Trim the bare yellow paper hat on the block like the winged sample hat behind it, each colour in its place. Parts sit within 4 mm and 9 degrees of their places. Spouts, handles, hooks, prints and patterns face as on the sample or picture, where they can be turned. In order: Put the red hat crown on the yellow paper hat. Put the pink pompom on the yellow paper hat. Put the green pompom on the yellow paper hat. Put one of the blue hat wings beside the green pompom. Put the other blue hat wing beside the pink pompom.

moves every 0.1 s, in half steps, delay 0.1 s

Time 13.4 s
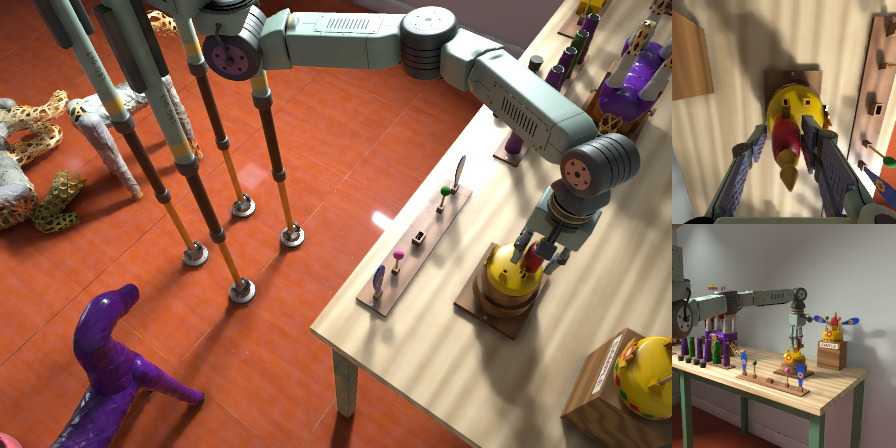C557 R582679352500600500418500558047e536627429

hold
R500494500
R499484497
R493466491
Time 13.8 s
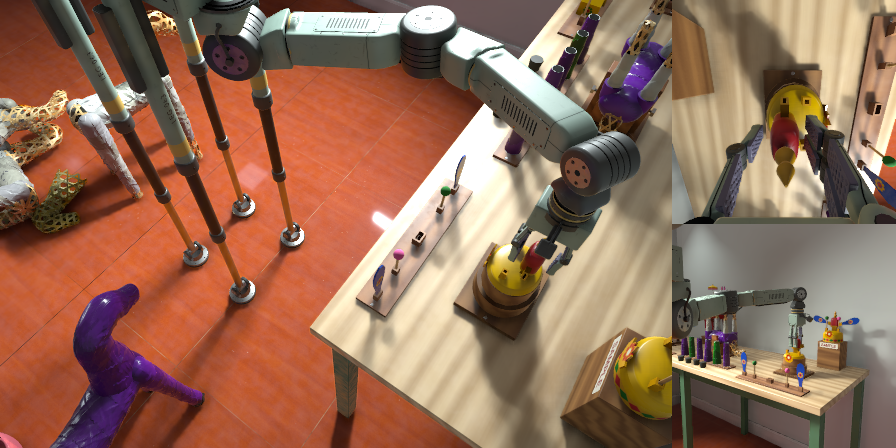C557 R582678352500600500418500558053e536627429

R485448479
R467446463500500500488
R441460447
R421480460
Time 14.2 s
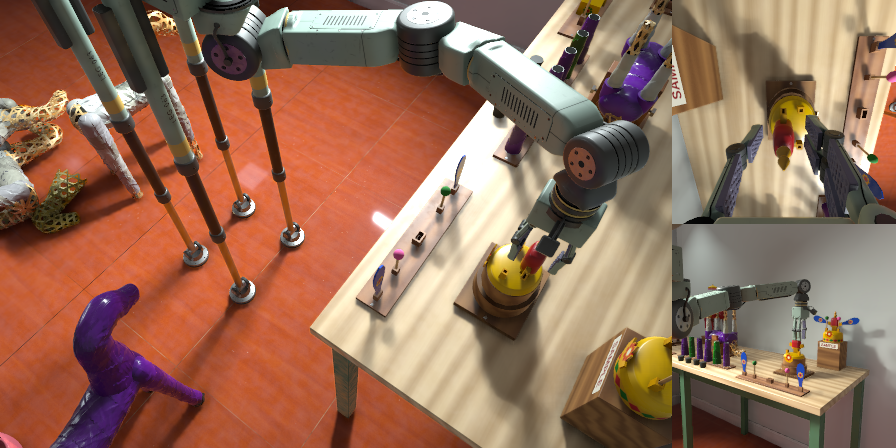C557 R577668346500600500418500558052e534623425

R409500503
R404510537
R401514549
R399516548
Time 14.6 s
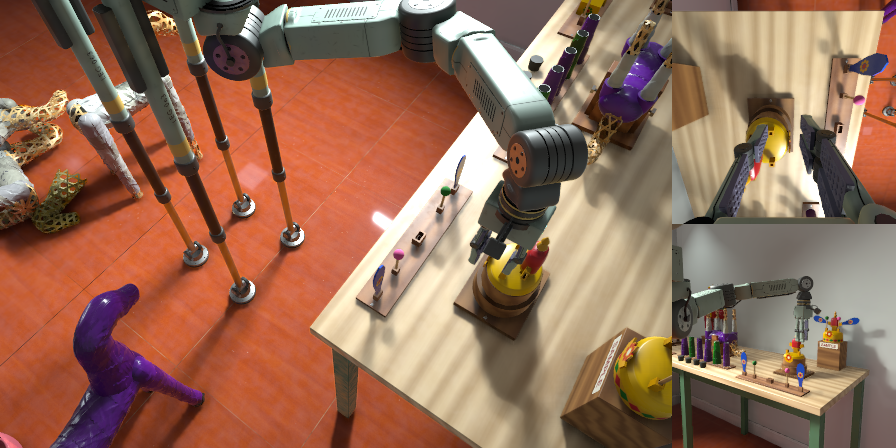C557 R560668346501600500418501558041e535621432

R404518548
R405526550e506516556
R409540550
R426552542
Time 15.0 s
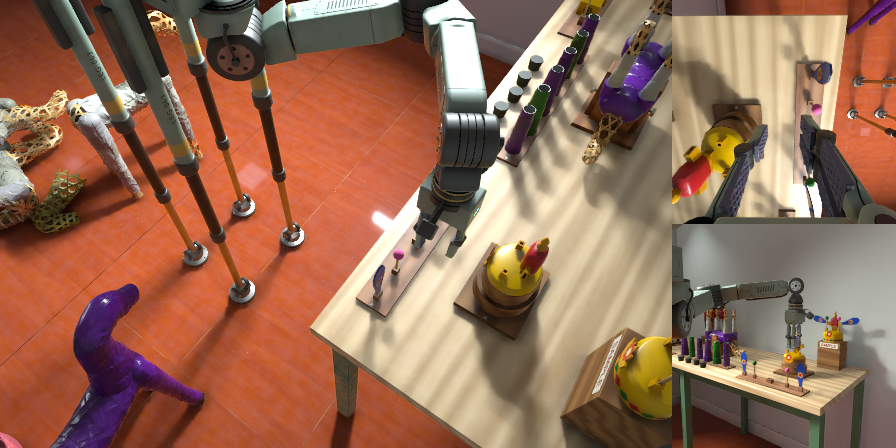C557 R537673357501600499418501558041e537622446

R441562535
R463554524
R476542516
R488522508
